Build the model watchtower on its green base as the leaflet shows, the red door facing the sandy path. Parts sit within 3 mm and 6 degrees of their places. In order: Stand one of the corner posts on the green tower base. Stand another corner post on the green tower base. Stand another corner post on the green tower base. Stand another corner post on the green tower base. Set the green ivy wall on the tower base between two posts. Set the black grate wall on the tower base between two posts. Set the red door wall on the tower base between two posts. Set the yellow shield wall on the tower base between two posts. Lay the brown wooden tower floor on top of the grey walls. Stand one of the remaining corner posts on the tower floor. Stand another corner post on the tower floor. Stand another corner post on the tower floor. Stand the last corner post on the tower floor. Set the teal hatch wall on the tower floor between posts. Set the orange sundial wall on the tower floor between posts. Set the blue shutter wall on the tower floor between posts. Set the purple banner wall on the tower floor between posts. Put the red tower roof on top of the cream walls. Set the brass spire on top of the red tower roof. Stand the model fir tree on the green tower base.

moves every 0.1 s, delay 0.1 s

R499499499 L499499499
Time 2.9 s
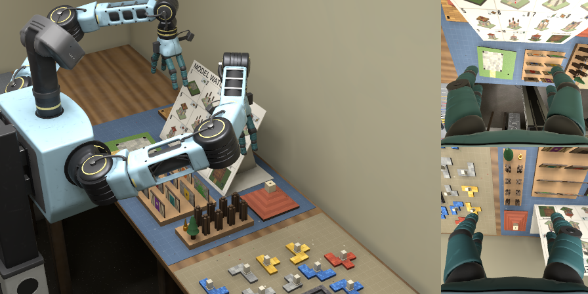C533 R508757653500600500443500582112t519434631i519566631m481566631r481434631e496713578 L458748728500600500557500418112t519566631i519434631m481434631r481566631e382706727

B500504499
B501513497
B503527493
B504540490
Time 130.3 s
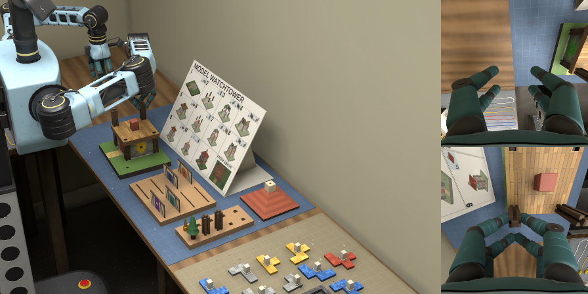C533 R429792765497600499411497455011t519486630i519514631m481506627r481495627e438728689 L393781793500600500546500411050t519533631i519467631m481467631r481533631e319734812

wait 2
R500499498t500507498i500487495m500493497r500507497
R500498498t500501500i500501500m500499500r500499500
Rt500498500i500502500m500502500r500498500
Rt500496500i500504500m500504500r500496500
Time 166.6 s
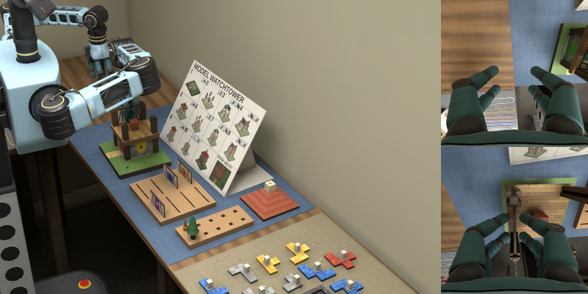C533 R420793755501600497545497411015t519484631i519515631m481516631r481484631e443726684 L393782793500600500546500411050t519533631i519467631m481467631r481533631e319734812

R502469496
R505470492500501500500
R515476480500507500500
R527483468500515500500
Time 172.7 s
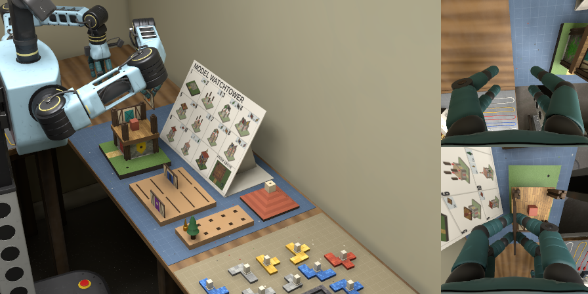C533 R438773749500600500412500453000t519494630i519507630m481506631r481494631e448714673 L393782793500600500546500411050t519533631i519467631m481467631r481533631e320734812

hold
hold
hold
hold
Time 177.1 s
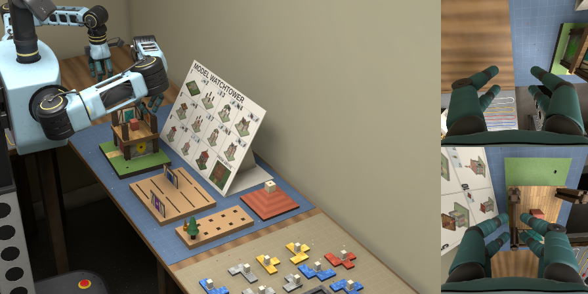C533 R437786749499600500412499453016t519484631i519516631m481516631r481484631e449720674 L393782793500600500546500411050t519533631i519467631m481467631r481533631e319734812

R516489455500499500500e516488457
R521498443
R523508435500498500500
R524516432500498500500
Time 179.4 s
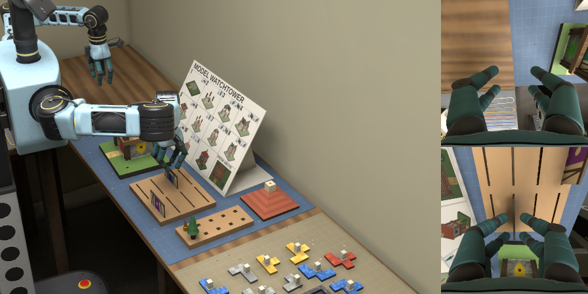C533 R459807695500600500414500449017t519484631i519516631m481516631r481484631e458726623 L393781793500600500546500411050t519533631i519467631m481467631r481533631e319734812

R500517499500499499500
R500525499
R500526499t500505500i500496500m500495500r500505500
R499520499
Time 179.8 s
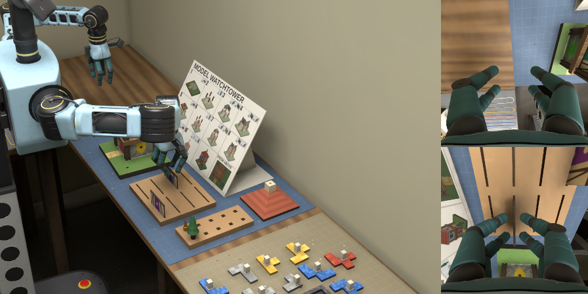C533 R459812695500600500415500448016t519484631i519516631m481516631r481484631e458728624 L393781793500600500546500411050t519533631i519467631m481467631r481533631e319734812

R499512499t500505500i500496500m500495500
R499506499t500505500i500496500m500495500r500505500
Rt500505500i500496500m500495500r500505500
Rt500505500i500496500m500495500r500505500
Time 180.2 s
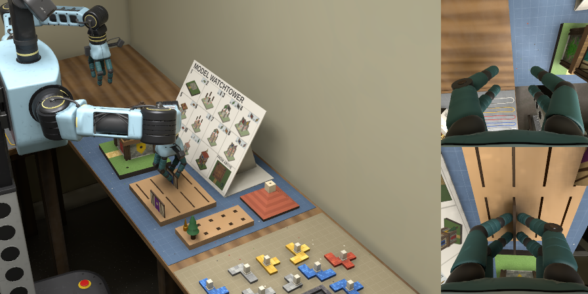C533 R459816695500600500415500448005t519491631i519512631m481510631r481490631e458730625 L393781793500600500546500411050t519533631i519467631m481467631r481533631e319734812

Rt500500499i500496500m500500499r500502500
Rt500501500i500499500m500498499
Rt500513494i500482491m500479490r500519490
Rt500525485i500466476m500464475r500535475
Rt500531477i500458463m500457461r500542461
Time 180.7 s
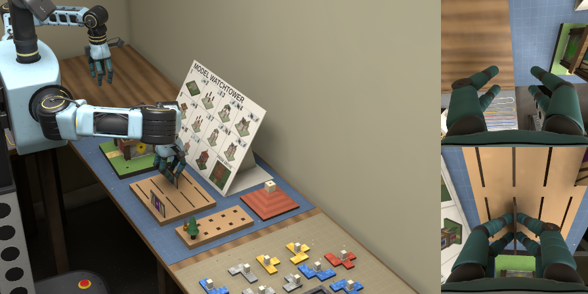C533 R459816695500600500415500448000t519493631i519509631m481508631r481493631e458731625 L393781793500600500546500411050t519533631i519467631m481467631r481533631e319734812

R499495499t500530478i500459464m500458462r500541462
R499487499t500529479m500458462r500541463
R496476502
R492465507500501500500
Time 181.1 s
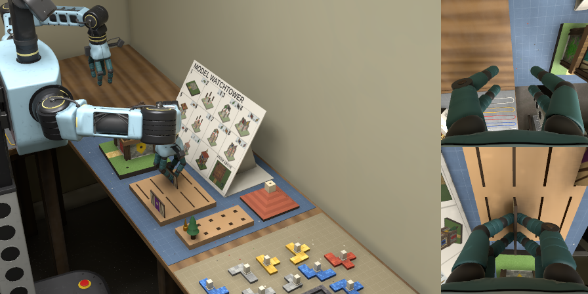C533 R459815695500600500415500448000t519495630i519508630m481507631r481494630e458730625 L393781793500600500546500411050t519533631i519467631m481467631r481533631e319734812

R483457515
R474452525500501500500e501476519
R466451533500502500500
R460452538500502500500
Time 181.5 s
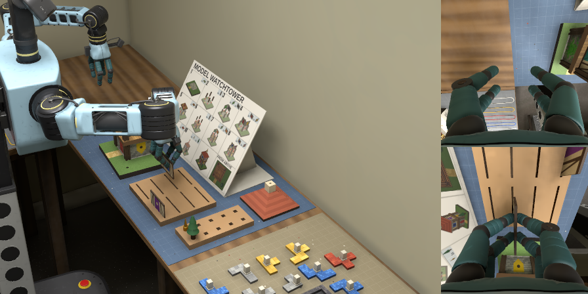C533 R455804699501600500414501448000t519495630i519508630m481507631r481494630e458725626 L393781792500600500546500411050t519533631i519467631m481467631r481533631e319734812

R457454541500503501500
R455456543500503501500
R454459544500503501500
R452461545500503500500
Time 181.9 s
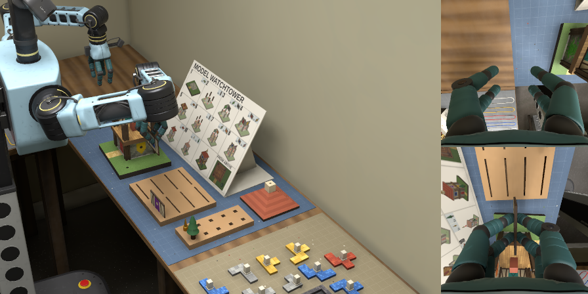C533 R443790711501600500413501451000t519495630i519508630m481507631r481494630e458718638 L393781793500600500546500411050t519533631i519467631m481467631r481533631e319734812

R451463546
R450465546501502500500
R452470545501502501500
R456477540
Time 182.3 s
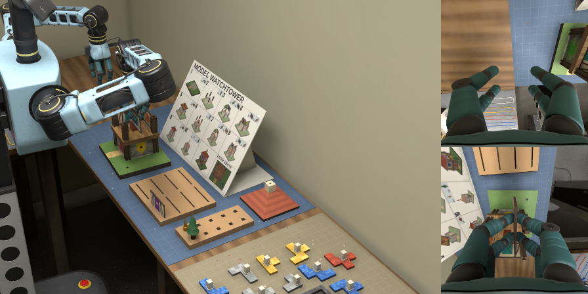C533 R428778725501600499412501453000t519495630i519508630m481507631r481494630e455712654 L393782793500600500546500411050t519533631i519467631m481467631r481533631e319734812

R464486532
R475497522
R485503512
R493505506
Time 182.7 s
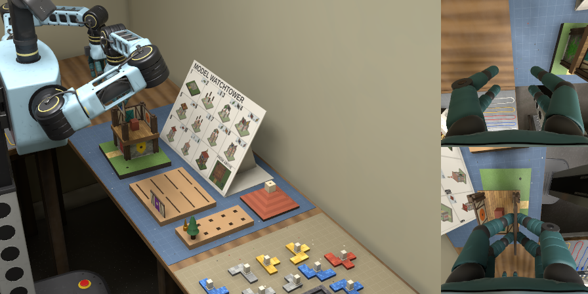C533 R417773736501600499411500454000t519495630i519508630m481507631r481494630e449709667 L393782793500600500546500411050t519533631i519467631m481467631r481533631e320734812

R497504502
hold
Rt500528480i500459463
hold
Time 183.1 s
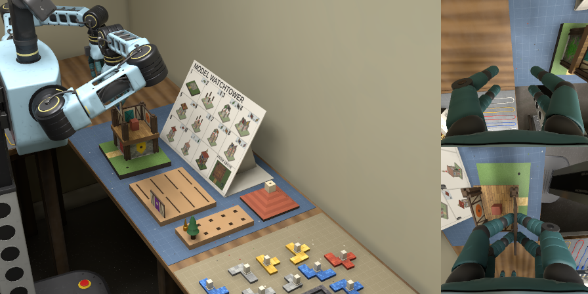C533 R415774738500600500411500454000t519495630i519508630m481507631r481494630e448710669 L393781793500600500546500411050t519533631i519467631m481467631r481533631e320734812

hold
R500503499500500501500
R501506499499499503500
R501509500
R501511499
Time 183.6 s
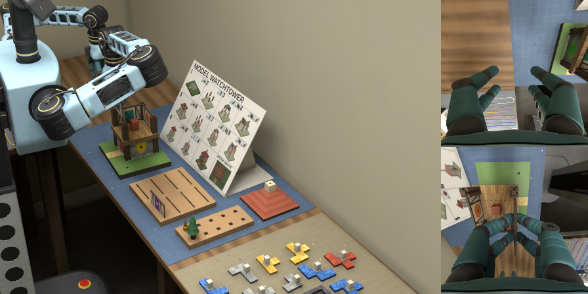C533 R415775738499600499411499454000t519495630i519508630m481507631r481494630e449711670 L393781793500600500546500411050t519533631i519467631m481467631r481533631e319734812

R500511499
R499511499
R499511499
R499511499
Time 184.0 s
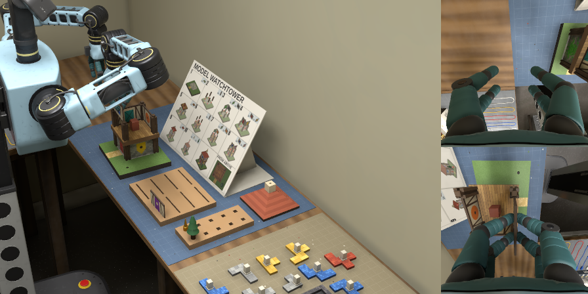C533 R415779738498600499411497454000t519495630i519508630m481507631r481494630e449713670 L393781793500600500546500411050t519533631i519467631m481467631r481533631e319734812

hold
hold
hold
R500500498
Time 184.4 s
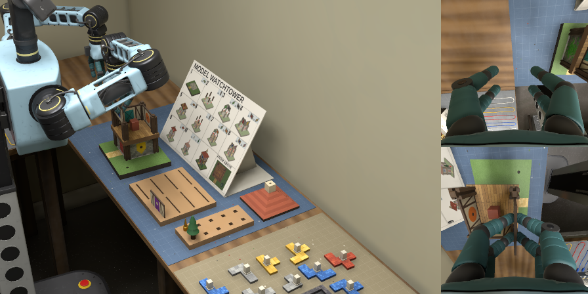C533 R415781738497600499411497454000t519495630i519508630m481507631r481494630e449714671 L393781793500600500546500411050t519533631i519467631m481467631r481533631e319734812

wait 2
R499510498
R499521499
R499530499
R500532499
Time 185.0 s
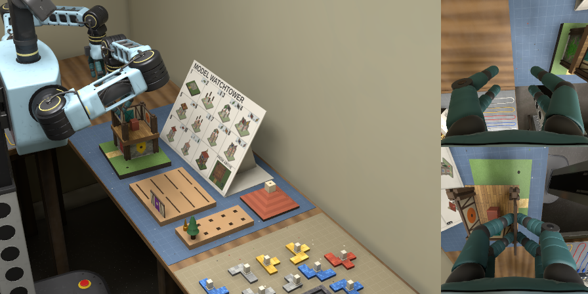C533 R415783738498600499411497454000t519495630i519508630m481507631r481494630e449715671 L393781793500600500546500411050t519533631i519467631m481467631r481533631e319734812

R500528499
R500521498
R499512498
R499506498
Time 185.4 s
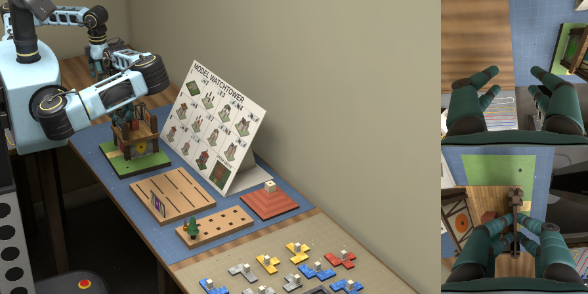C533 R415792738497600499411497454000t519495630i519508630m481507631r481494630e450719672 L393782793500600500546500411050t519533631i519467631m481467631r481533631e319734812

hold
hold
R500500499t500522487i500466474m500465474r500534474
R500499499t500508496i500487493m500487493r500513493
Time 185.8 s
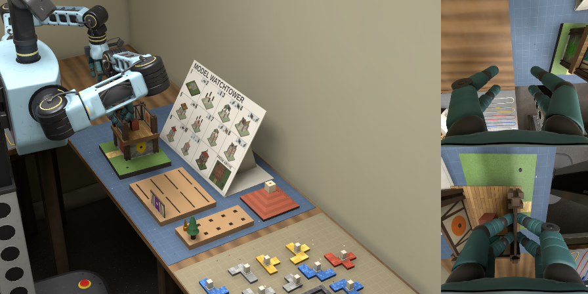C533 R415794738498600499411497454000t519495630i519508630m481507631r481494630e450720672 L393781793500600500546500411050t519533631i519467631m481467631r481533631e319734812

Rt500499500i500501500m500501500r500499500
Rt500497500i500503500m500503500r500497500
Rt500495500i500504500m500504500r500495500
Rt500493500i500507500m500506500r500492500
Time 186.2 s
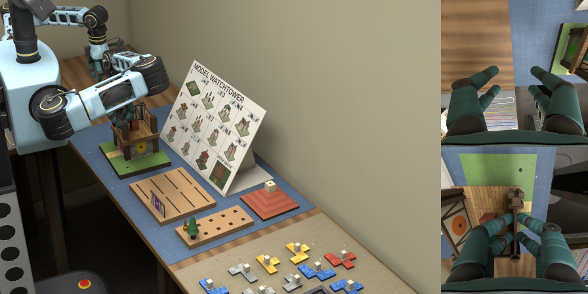C533 R415794738498600499411497454003t519492630i519511631m481510631r481491631e450719672 L393782793500600500546500411050t519533631i519467631m481467631r481533631e319734812

Rt500493500
Ri500503500r500496500
R499497499t500498501r500498500
R499487499
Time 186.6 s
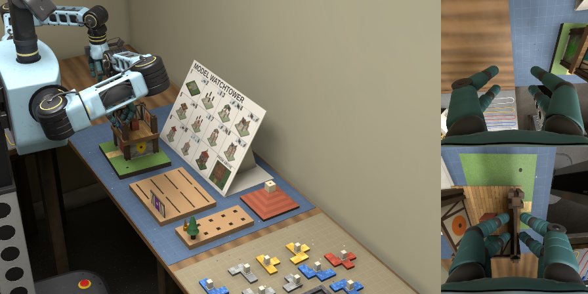C533 R415794738498600499411497454015t519484630i519516631m481515631r481485631e450719672 L393781793500600500546500411050t519533631i519467631m481467631r481533631e319734812

R499475498
R500468496e498483495
R502468491
R508474478
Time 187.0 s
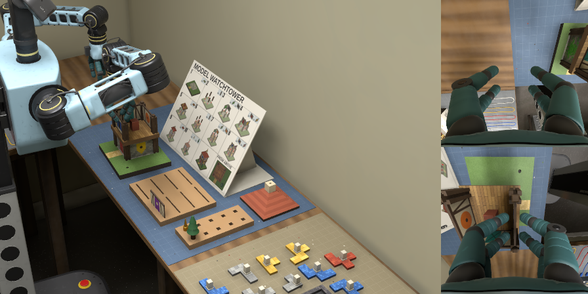C533 R415787738498600499411497454016t519484631i519516631m481516631r481484631e450717671 L393781793500600500546500411050t519533631i519467631m481467631r481533631e319734812

R515482463
R522491448500499500500
R527500437
R529507432500498499500
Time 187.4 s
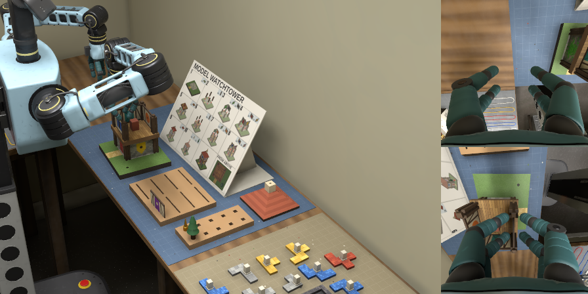C533 R420782728498600500412498453016t519484631i519516631m481516631r481484631e453713662 L393782793500600500546500411050t519533631i519467631m481467631r481533631e319734812

R529511429
R529515429499498499500
R529517429499498499500
R529520429499498499500
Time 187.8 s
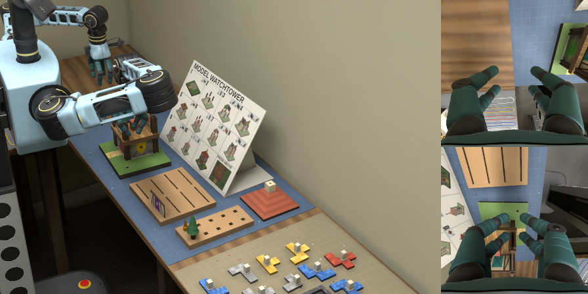C533 R430785707499600500412499452016t519484631i519516631m481516631r481484631e457714640 L393781793500600500546500411050t519533631i519467631m481467631r481533631e319734812

R528521429500498499500e484518420
R528523429500498499500e476520422
R528525430500498499500e469523425
R528527431499498499500e463525429
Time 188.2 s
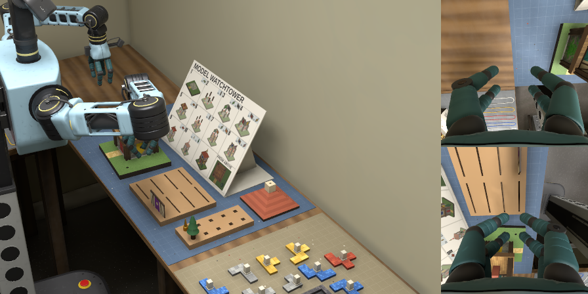C533 R439791687499600501413500450016t519484631i519516631m481516631r481484631e454719615 L393781793500600500546500411050t519533631i519467631m481467631r481533631e319734812

R527528433499498499500
R524529438
R521529445
R515527460
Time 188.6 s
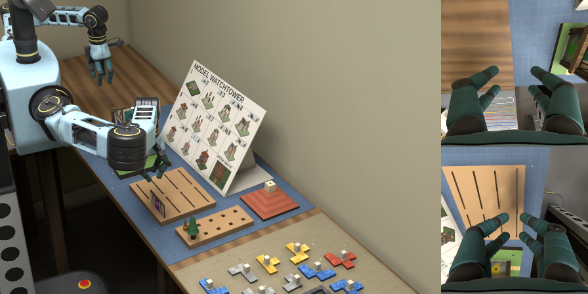C533 R448799667500600501414500448016t519484631i519516631m481516631r481484631e443727594 L393781792500600500546500411050t519533631i519467631m481467631r481533631e319734812

R509524474
R505517486
R502510493
R501505497
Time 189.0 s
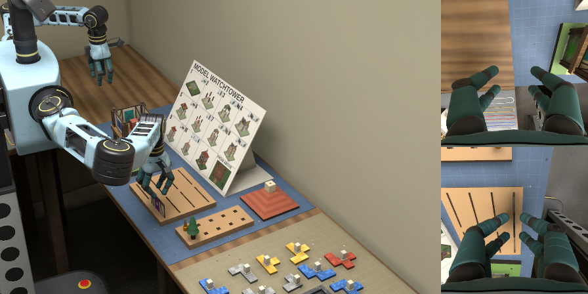C533 R451806659500600501414500448016t519484631i519516631m481516631r481484631e435732587 L393781792500600500546500411050t519533631i519467631m481467631r481533631e319734812

hold
hold
hold
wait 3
R499500500
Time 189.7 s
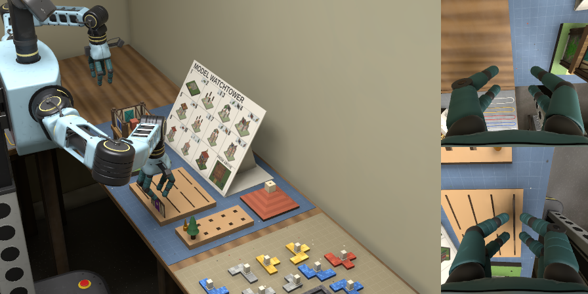C533 R451807659500600500414500448016t519484631i519516631m481516631r481484631e435733587 L393781792500600500546500411050t519533631i519467631m481467631r481533631e319734812

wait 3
R499508500
R499517500
R499524500
R500525500t500505500i500496500m500495500r500504500
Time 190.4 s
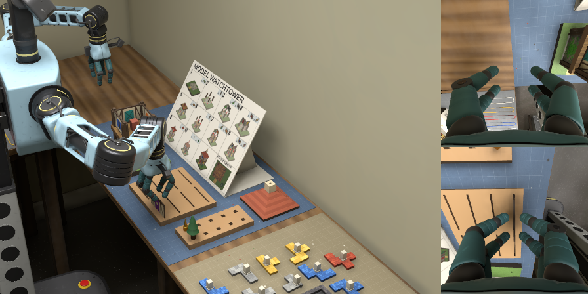C533 R451809659500600500414500448016t519484631i519516631m481516631r481484631e436733587 L393781792500600500546500411050t519533631i519467631m481467631r481533631e319734812

R499520500
R499513500t500506500i500496500m500495500r500504500
Rt500506500i500496500m500495500r500504500
Rt500506500i500496500m500495500r500504500
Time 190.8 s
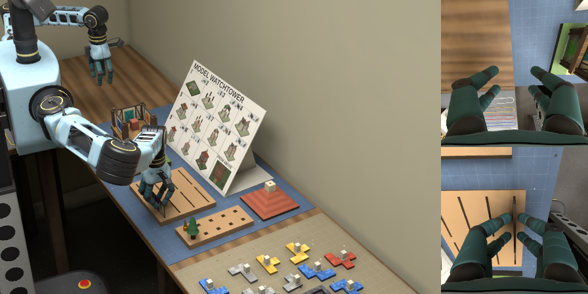C533 R452816659500600500414500448007t519489631i519513631m481511631r481487631e438734589 L393781792500600500546500411050t519533631i519467631m481467631r481533631e319734812

Rt500505500i500496500m500495500r500504500
Rt500500499i500496500m500500499r500504500
Rt500500499i500501500m500500499r500504500
Rt500508497i500492497m500490496r500507497
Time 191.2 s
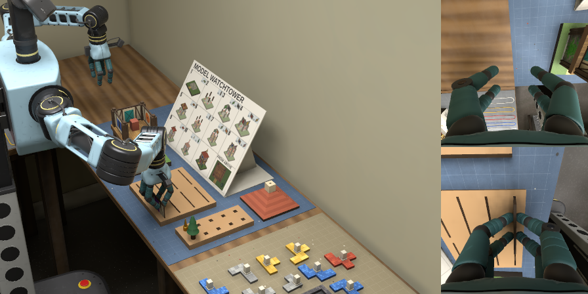C533 R451816659500600500415500448001t519492632i519509631m481510632r481491631e438734589 L393781792500600500546500411050t519533631i519467631m481467631r481533631e319734812

Rt500521490i500474485m500471484r500525485
Rt500530481i500460469m500458468r500537470
R499498499t500532477i500458463m500456461r500540464
R499491499
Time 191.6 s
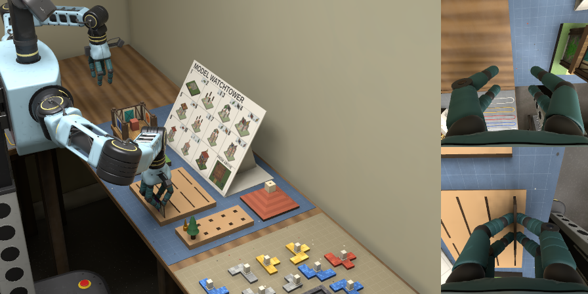C533 R451816659500600500415500448000t519494631i519508631m481507631r481494630e438734589 L393781792500600500546500411050t519533631i519467631m481467631r481533631e319734812

R499482501500500500500t500531477
R497471507500497500500
R495463517500493500500
R491458531500484500500
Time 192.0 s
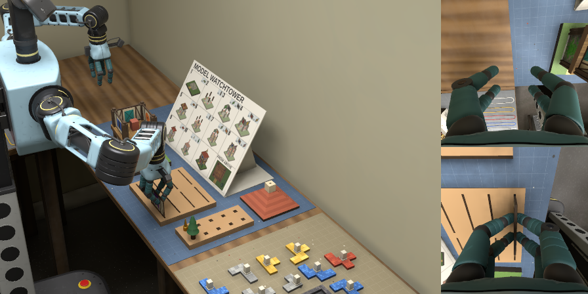C533 R451811660500600500415500447000t519495631i519508631m481507631r481494630e437734588 L393781792500600500546500411050t519533631i519467631m481467631r481533631e319734812

R488456543500476500500
R486458551500468500500
R485460553500464500500
R485465553500462500500
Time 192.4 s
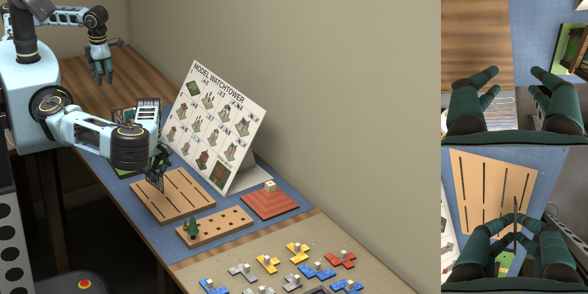C533 R448798673501600500431501428000t519495631i519508631m481507631r481494630e444728596 L393781792500600500546500411050t519533631i519467631m481467631r481533631e320734812

R485468552500460500500
R485471551500460501500
R485472551500460501500
R485474551501460501500
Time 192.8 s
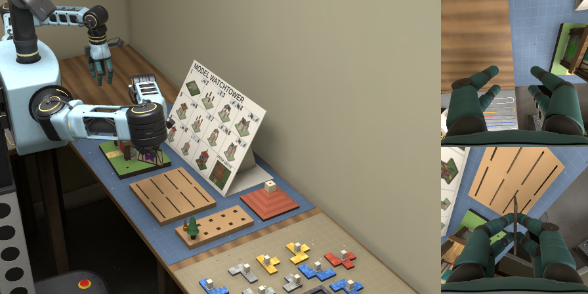C533 R444788688501600499465500406000t519495631i519508631m481507631r481494630e453722612 L393781793500600500546500411050t519533631i519467631m481467631r481533631e319734812

R485474552501460500500e511484555
R485475554501460500500e508485557
R484474557501460500500e504486561
R483474561501462500500e501490564
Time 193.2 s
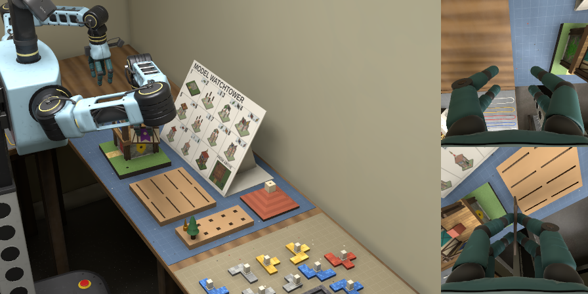C533 R439780705501600499507499400000t519495631i519508631m481507631r481494630e457717629 L393781793500600500546500411050t519533631i519467631m481467631r481533631e319734812

R482475564501465500500e496491566
R483480562501474500500
R485486555501482500500
R488495540t500530478i500458462m500457462
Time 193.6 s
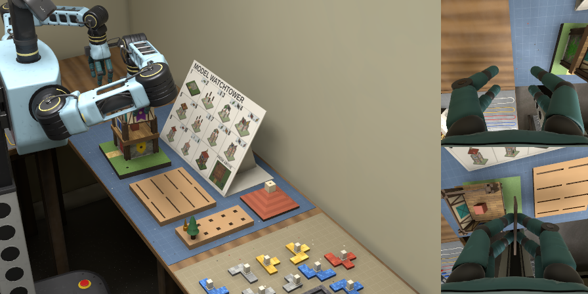C533 R434773724501600499540499408000t519495631i519508631m481507631r481494630e456714649 L393782793500600500546500411050t519533631i519467631m481467631r481533631e319734812

R493502525
R496505513
R499505505
R499503502
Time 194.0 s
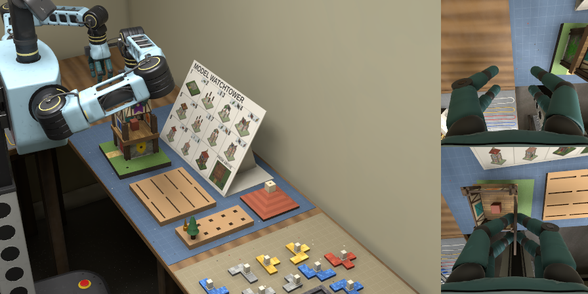C533 R431774732500600500546499411000t519495631i519508630m481507631r481494630e454714659 L393781793500600500546500411050t519533631i519467631m481467631r481533631e319734812

hold
hold
hold
hold
hold
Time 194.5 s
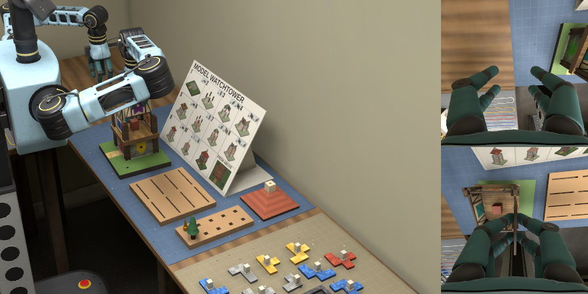C533 R431774733501600500545500411000t519495631i519508630m481507631r481494630e454714660 L393781793500600500546500411050t519533631i519467631m481467631r481533631e319734812

hold
R500499498
R500499497
hold
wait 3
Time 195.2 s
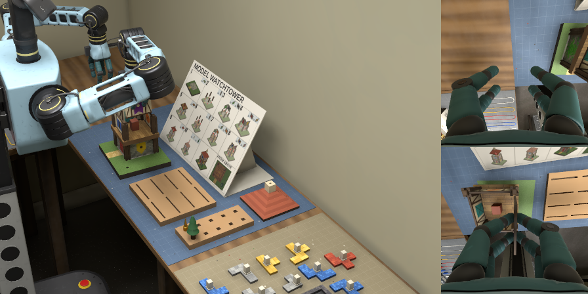C533 R432774733501600500545500411000t519495631i519508630m481507631r481494630e454714659 L393781793500600500546500411050t519533631i519467631m481467631r481533631e319734812

R499503499499499500500
R499507499498498499500
R499510499
R499511499
R499511499t500530479i500458461r500540464
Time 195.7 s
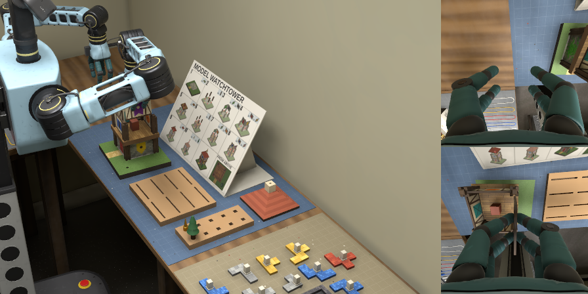C533 R431776733501600498547498412000t519495631i519508630m481507631r481494630e454715660 L393781793500600500546500411050t519533631i519467631m481467631r481533631e319734812

R499511498
R499511498
R499510498
R500508499
